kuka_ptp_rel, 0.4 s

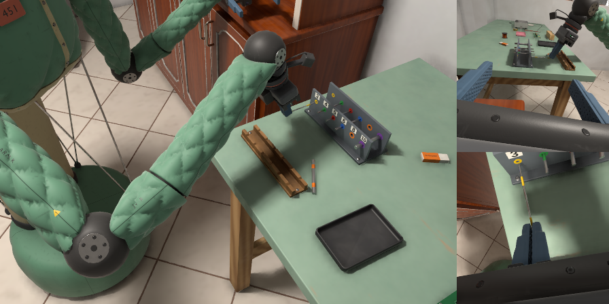R joints 55 15 -61 104 -130 92 21, 735 151 858, 24 29 -93, 77 -64 0, 2. L joints -3 14 42 129 93 -81 129, 552 456 951, 72 -69 -7, -69 -71 -12, 110. Torso joints 614. Camera 877 -601 1526, -25 63 -74, 93 37 0

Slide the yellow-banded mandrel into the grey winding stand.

R: PTP_REL {A1 0.23, A2 -0.42, A3 -0.09, A4 -0.65, A5 -0.03, A6 -0.13, A7 -0.09}
R: GRIP(0.0)
